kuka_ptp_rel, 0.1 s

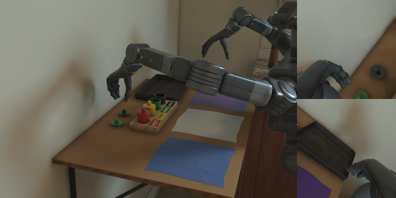R joints 117 56 -75 117 -94 89 -131, 454 -195 1084, 0 0 -100, 97 22 0, 96, tips 15 -12 123, 21 106 124, 4 106 125, -13 107 122, -28 104 102. L joints -44 124 54 80 103 -56 13, 600 383 1019, -1 0 -100, -99 12 1, 32, tips 15 -23 124, 23 -70 125, 6 -71 126, -10 -40 66, -21 -39 59. Torso joints 212. Base. Camera -210 1457 1531, 50 -79 -36, -84 -54 1

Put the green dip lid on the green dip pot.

L: PTP_REL {A1 -1.58, A2 -0.21, A3 -0.53, A4 -0.18, A5 -0.20, A6 1.97, A7 -0.36}
L: GRIP(32.0)
